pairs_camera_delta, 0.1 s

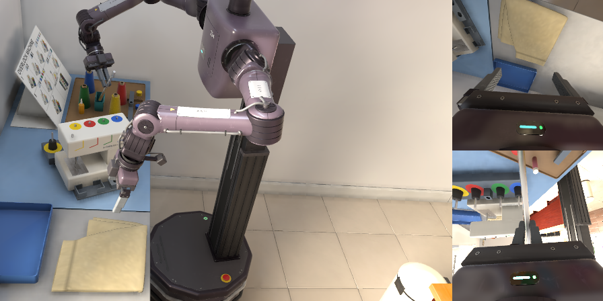R -491 -274 1949, 33 94 -3, 79 -26 56, 11. L -312 118 1340, -43 69 58, 25 71 -66, 110. Base. Camera 1282, 18 -77 -61

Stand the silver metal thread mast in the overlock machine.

R: position x=-8 y=+19 z=-32 rotation rx=-6.5 ry=+6.5 rz=+0.4 grip=-11 | L: position x=+0 y=+0 z=+0 | base forward=+0 left=+0 turn_left=+0.0
